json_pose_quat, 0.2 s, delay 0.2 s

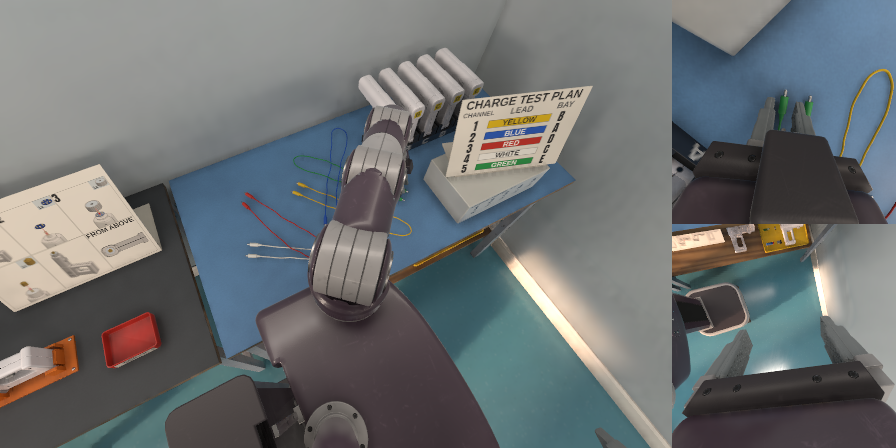R 303 -166 452, 32 29 -90, 95 -11 30, 94. L 443 496 29, 21 -28 -94, -77 -64 2, 26. Base. Head 63 63. Camera -30 58 932, 21 40 -89, 89 -45 0
{"right": {"position": [0.303, -0.166, 0.452], "rotation": [0.004, 0.710, 0.668, 0.223], "gripper": 0.094}, "left": {"position": [0.443, 0.496, 0.029], "rotation": [0.083, 0.891, -0.418, 0.156], "gripper": 0.026}, "base": [0.000, 0.000, 0.000], "head": [1.100, 1.099]}

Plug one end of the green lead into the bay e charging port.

{"left": {"position": [0.445, 0.495, 0.012], "rotation": [0.080, 0.891, -0.418, 0.157]}}
